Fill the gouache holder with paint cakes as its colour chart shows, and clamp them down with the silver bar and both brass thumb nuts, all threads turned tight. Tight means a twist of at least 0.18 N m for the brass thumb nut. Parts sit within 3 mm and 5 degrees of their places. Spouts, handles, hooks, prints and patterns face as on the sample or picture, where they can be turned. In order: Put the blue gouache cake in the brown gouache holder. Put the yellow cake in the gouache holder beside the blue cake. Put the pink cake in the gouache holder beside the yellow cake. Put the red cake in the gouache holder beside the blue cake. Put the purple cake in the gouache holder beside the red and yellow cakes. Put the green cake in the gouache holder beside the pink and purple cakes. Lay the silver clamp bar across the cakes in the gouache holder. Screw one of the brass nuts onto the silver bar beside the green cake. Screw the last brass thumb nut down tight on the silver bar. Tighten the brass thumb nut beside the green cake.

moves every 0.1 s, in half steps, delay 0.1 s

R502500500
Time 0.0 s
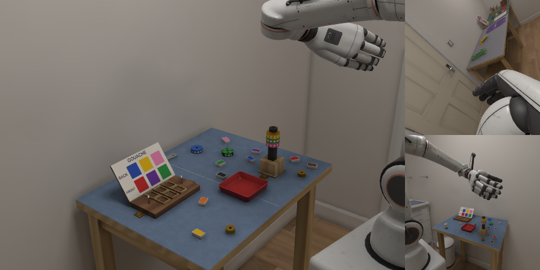C525 R601581579542531585584522450136t521485675i530648677m506649678r482650673l460647646e610541463

R498502500496490503500
R494504499491476505500
R490504500489468506500
R484508500486466504500
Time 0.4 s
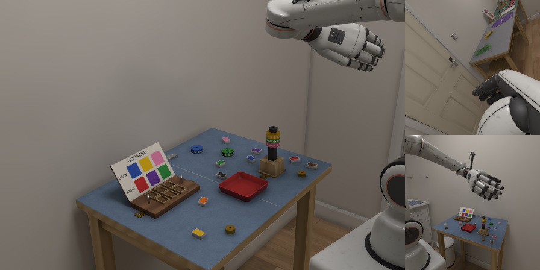C525 R598582580529536589590522462136t521484675i530648677m506649678r482650673l460647646e615541457

R476512502484466504500
R472514502484464504500
R472514504484464502500
R470516504484464500500
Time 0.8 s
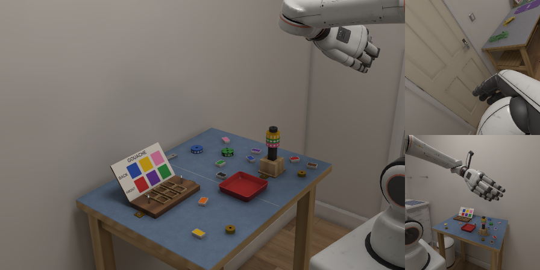C525 R591586581505546589596521484136t521484675i530648677m506649678r482650673l460647646e622543449

R469516507484464500500
R467516507484464500500
R467518507484464500500
R467516507484466498500
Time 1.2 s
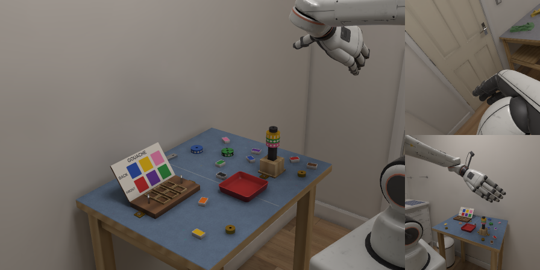C525 R583590582482556581597521507136t521484675i530649677m506649678r482650673l460647646e625545443

R465518509483466496500
R463518510485464496500
R463518510485464496500
R463516508485464494500
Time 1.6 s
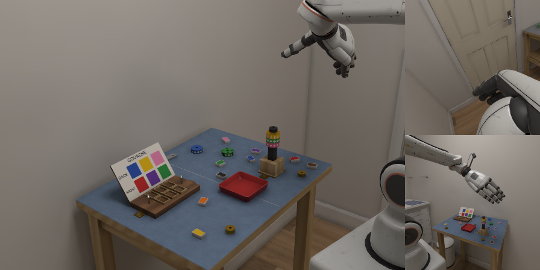C525 R574595583464565566593521530136t521484675i530649677m506649678r482650673l460647646e624545441

R461518510487464494500
R461518510487466494500
R459520510487466492500
R459520512487464492500
